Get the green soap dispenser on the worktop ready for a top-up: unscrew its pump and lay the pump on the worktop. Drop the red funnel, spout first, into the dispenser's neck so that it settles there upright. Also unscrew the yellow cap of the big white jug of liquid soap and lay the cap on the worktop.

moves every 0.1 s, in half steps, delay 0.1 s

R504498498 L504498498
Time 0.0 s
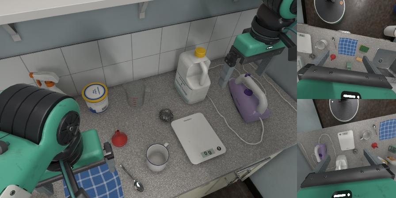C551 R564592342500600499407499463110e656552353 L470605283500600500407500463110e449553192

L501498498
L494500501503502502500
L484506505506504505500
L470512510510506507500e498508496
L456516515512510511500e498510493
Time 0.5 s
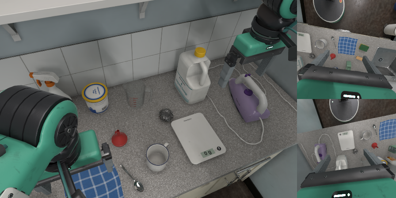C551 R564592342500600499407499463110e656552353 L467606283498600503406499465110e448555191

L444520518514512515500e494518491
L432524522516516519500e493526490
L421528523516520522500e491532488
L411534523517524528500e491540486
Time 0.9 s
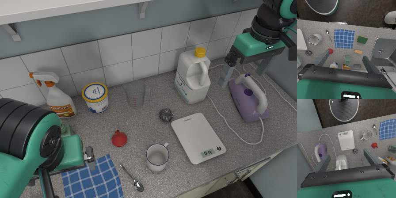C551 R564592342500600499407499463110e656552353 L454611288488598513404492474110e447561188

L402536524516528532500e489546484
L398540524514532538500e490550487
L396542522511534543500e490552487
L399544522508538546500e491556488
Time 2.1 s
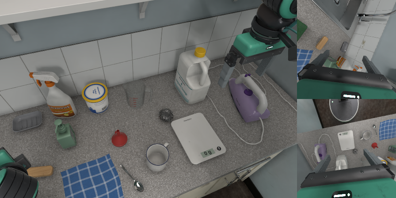C551 R564592342500600499407499463110e656552353 L404641306440559554464420548110e442595184

L522554551474556568500e499566524
L533558549471554566500e500562527
L543556547471554566500e501552526
L549556544473552563500e502548524
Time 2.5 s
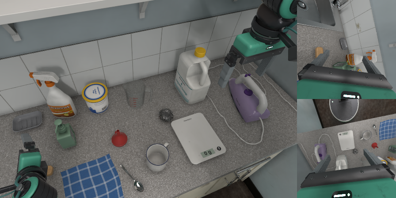C551 R564592343500600499407500463110e656552353 L407653316440543568526430566110e442608188

L555554541474548558500e503544527
L557550537477544555500e501538528
L556546532479542549500
L555542526482536541500
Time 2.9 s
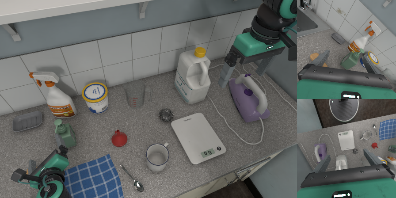C551 R564592342500600499407500463110e656552353 L419667327452533582576469557110e442618194

L548534519485530536500
L542528514490526530500e501516518
L533520509492520521500
L522512507495512514500
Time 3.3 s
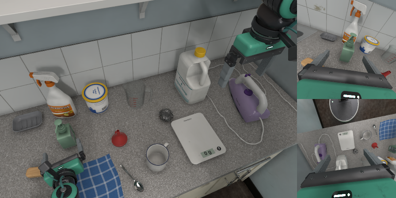C551 R564592342500600499407500463110e656552353 L427673330462531587590493542110e442621196

L513506502498506506500
hold
hold
L501496498
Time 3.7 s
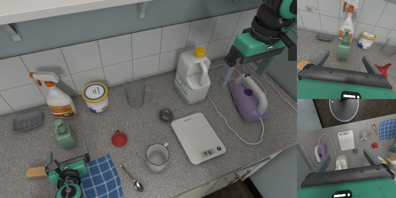C551 R564592342500600499407500463110e656552353 L430675332465531588593500537110e443622197

hold
L504494498
hold
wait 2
L495504506500500500478
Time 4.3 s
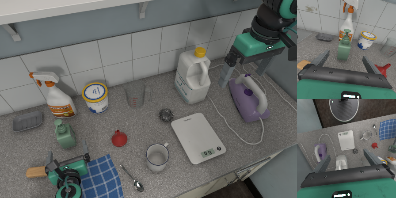C551 R564592342500600499407500463110e656552353 L430675332465531588593500537110e442622197

L487512518
L478524536
L473532550500502500500
L473536557
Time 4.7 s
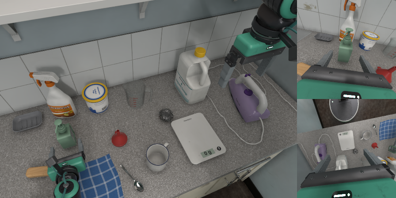C551 R564592342500600499407500463110e656552353 L426679337465531588593500537088e443626200

L474534558
L478532556
L481528553
L487520540
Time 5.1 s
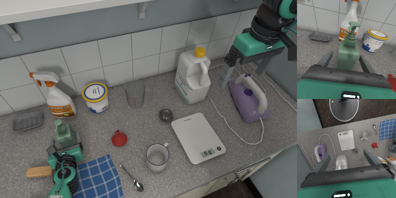C551 R564592343500600499407500463110e656552353 L420687349466531589593500536088e446635212

L493514527500500500460
L497506510502500501460
L502500501502500501460
L502498497499500502460
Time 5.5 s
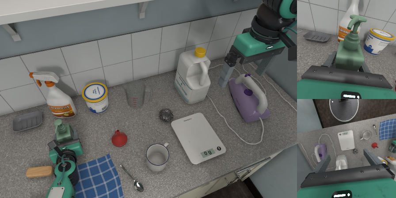C551 R564592343500600499407499463110e656552353 L419690355466531589593500536054e448640219

L501494498500498500490
L501494498500498500490
L504496498500500500490
hold
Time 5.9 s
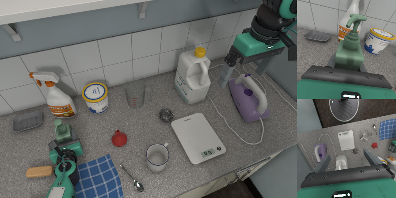C551 R564592343500600499407500463110e656552353 L419690355465531589593500536051e448640219

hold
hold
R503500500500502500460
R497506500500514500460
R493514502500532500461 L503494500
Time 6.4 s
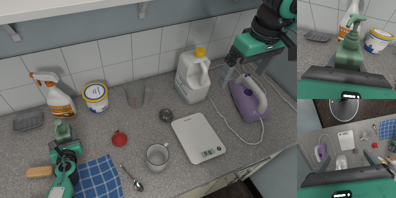C551 R564592343500600499407500463099e656552353 L419690354466531589593500536051e448640219

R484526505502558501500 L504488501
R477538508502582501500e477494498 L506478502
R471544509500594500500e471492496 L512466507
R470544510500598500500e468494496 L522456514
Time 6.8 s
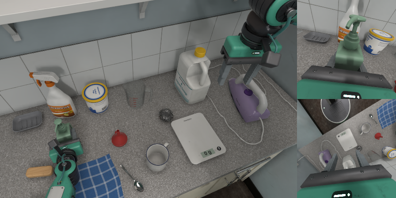C551 R559599344500600500401500510060e651551352 L419687355466531589593500536051e446637219

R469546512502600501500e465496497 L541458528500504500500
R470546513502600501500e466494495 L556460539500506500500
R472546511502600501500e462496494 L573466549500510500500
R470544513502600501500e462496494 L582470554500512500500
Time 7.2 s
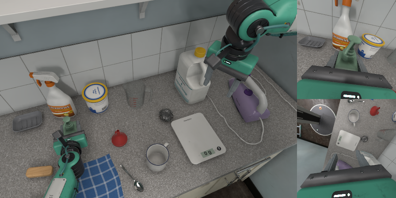C551 R552609347500600500432500573060e644549351 L428679362468531590594500534053e445633224

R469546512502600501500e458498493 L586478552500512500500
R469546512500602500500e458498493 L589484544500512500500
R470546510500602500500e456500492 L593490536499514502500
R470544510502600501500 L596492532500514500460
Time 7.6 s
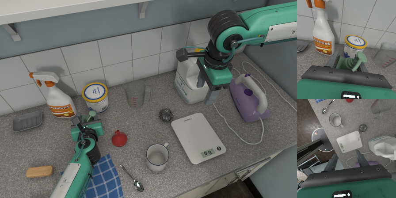C551 R546618350501600499490501599060e638548350 L443676371475531592596500526051e446633231

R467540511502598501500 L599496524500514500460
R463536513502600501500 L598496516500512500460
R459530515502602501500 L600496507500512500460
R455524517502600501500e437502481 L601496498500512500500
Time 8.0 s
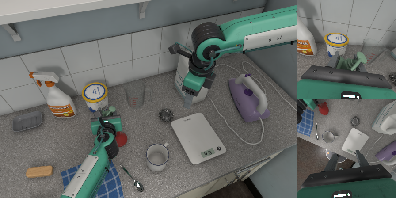C551 R537628353500600499566500575060e626549347 L465675377485531594599500516049e449636239

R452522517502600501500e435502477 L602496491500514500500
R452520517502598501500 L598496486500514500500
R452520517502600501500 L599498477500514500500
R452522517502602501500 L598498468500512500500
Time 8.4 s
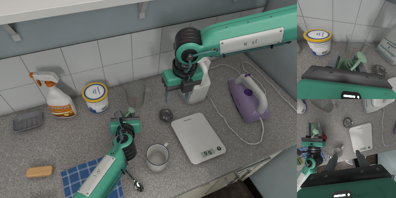C551 R528632356500600499598500522060e616548343 L483675376493531595600500508049e450638241

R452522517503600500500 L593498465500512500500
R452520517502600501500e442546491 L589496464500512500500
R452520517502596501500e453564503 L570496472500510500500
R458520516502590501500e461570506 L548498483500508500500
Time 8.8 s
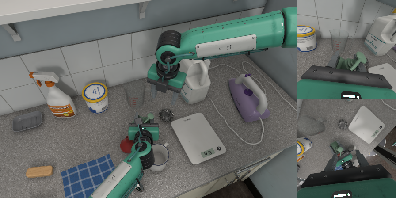C551 R515638361500600500582500443060e602557340 L505675368502531595600500498049e452641241

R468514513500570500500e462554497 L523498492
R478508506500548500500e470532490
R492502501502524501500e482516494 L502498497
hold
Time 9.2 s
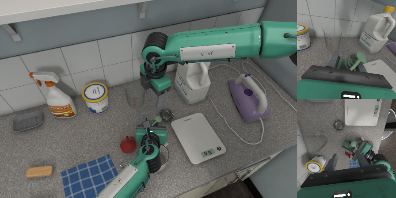C551 R509641364501600499551499414060e597563339 L509675367504531595600500496048e452642241

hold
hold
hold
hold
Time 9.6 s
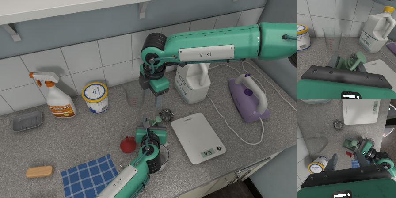C551 R509641363500600500548500412060e596563339 L509675367504531595600500496048e452642241

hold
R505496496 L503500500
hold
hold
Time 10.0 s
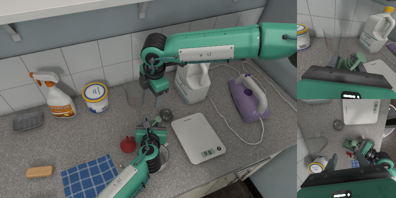C551 R509641363500600500548500412060e597563339 L509675367504531595600500496048e452642241

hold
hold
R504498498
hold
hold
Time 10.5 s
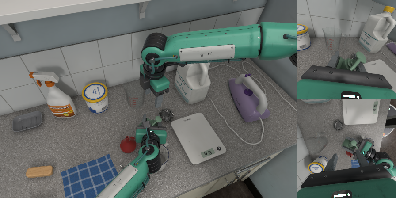C551 R509641363500600500548500412060e597563339 L509675367504531595600500496048e452642241

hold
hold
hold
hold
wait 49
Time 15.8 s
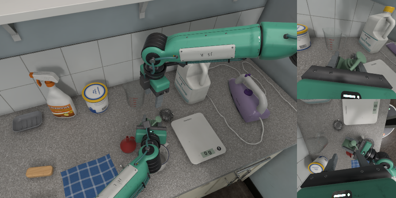C551 R509641363500600500548500412060e597563339 L509675367504531595600500496048e452642241

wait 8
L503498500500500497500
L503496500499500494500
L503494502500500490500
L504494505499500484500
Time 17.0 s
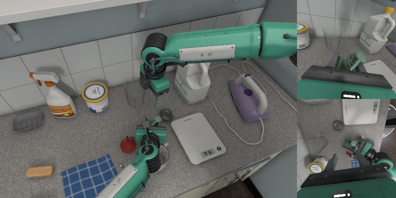C551 R509641363500600500548500412060e597563339 L509675367505531595600496496048e452642241

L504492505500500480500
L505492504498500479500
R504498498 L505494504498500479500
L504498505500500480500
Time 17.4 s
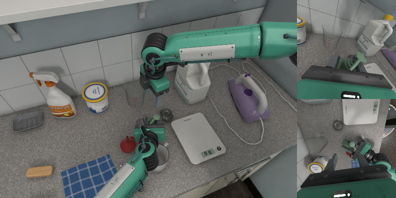C551 R509641363500600500548500412060e597563339 L509674369510531595598480496048e453643240

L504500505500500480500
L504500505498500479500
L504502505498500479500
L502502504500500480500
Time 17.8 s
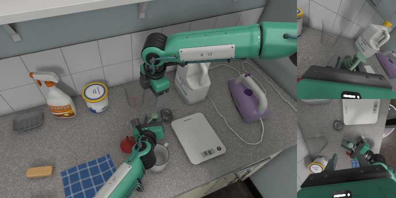C551 R509641363500600500548500412060e597563339 L509675370515530594594465496048e454645239

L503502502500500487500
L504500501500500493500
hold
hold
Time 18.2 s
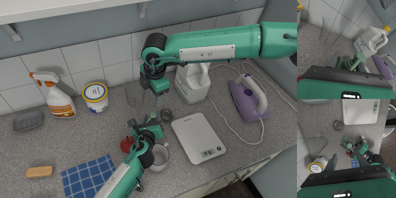C551 R509641363500600500548500412060e597563339 L509676371517528594591458496048e455647239

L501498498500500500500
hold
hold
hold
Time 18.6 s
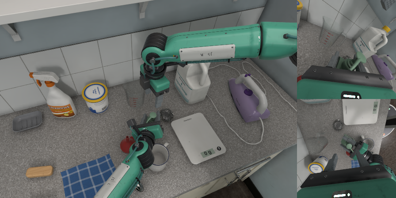C551 R509641363500600500548500412060e597563339 L509676371517528594591458496048e455647239

hold
L504498498
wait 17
L503498500500500500540
L503498500500500500540
L503498500500500500540
L501498498502500501531
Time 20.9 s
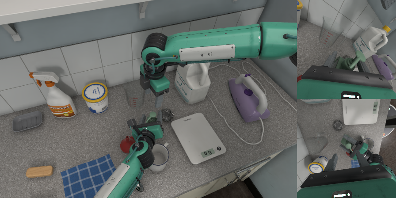C551 R509641363500600500548500412060e597563339 L509676371517528594591458496074e455647239

hold
L504498498500500500500
L504496495499500502505
L503496490499500504500
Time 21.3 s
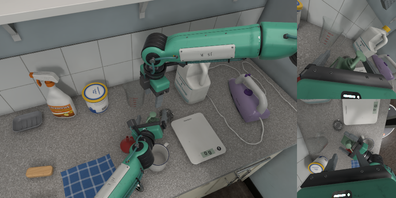C551 R509641363500600500548500412060e597563339 L509676371517528594591458496110e455647238

L502494481501500508500
L501492471501500516500
L500492463502500524500
L501490458503500532500
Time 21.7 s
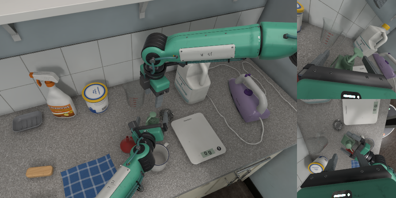C551 R509641363500600500548500412060e597563339 L509675367515529594593464496110e453645236

L502490457503500537500
L503488462501500538500
L504492468501500533500
L504494478501500523500
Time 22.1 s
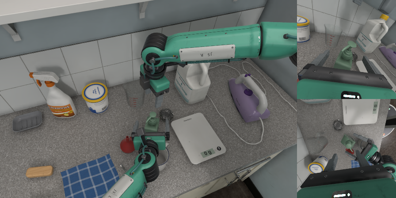C551 R509641363500600500548500412060e597563339 L509674359508531595599489496110e450642233

L502496487500500513500
L502496494
hold
hold
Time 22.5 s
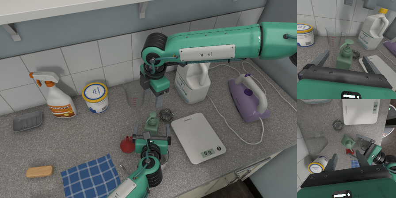C551 R509641363500600500548500412060e597563339 L509673356504531595600500496110e449640232

hold
R504510495
R505524494500502500500
R504548491
R504566491500502500500
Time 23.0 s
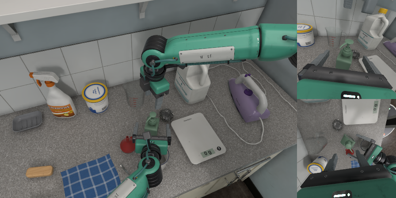C551 R509643363500600500548500412060e597564339 L509673356504531595600500496110e449640232

R504576488500502500500e495558514
R506576489500504500500e496562515
R506572492
R504562495
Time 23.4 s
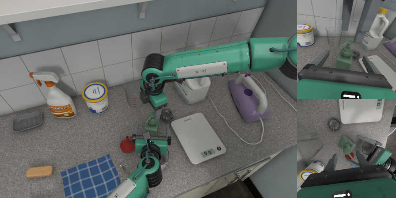C551 R509661361501600499546499411060e595576342 L509673356504531595600500496110e450640232

R504554495
R502548497e496546502
R503536500e500540503
R503522500e498536503
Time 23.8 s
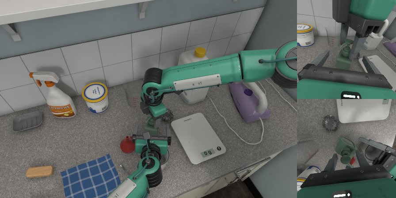C551 R509672360501600500546499411060e594583343 L509673356504531595600500496110e449641232

R503508500
hold
hold
R504496498500500503460
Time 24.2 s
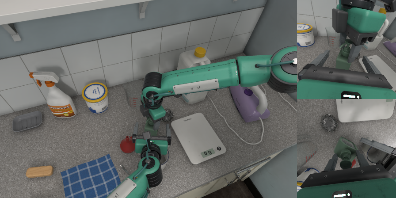C551 R509675360501600500546499411060e595585343 L509673356504531595600500496110e449640232

R504496498500500503460
R503496500500500500460
R503498500500500500465
hold
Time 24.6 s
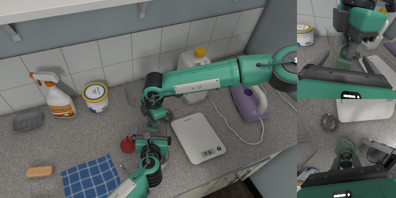C551 R509674360500600500546500411032e595585343 L509673356504531595600500496110e450640232

R504490498
R504480498
R501464498
R502452497 L503498500500500500478
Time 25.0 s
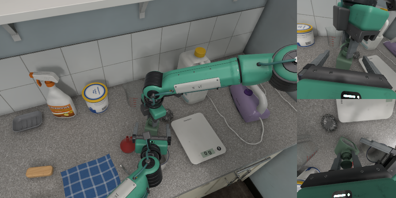C551 R510673360500600500546500411032e596584344 L509673356504531595600500496110e450640232

R504446498 L504498505500504500500
R506446499 L505502514502510501500
R503458500 L505506526502516501500
R503472500 L507510535500522500500
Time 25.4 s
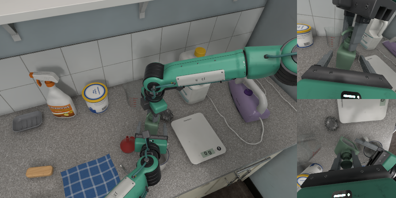C551 R510663360500600500546500411032e597578344 L509673357507531595600500493088e449640233

R503486500 L507508530500520500500
L506504519500514500500
L505500506
hold
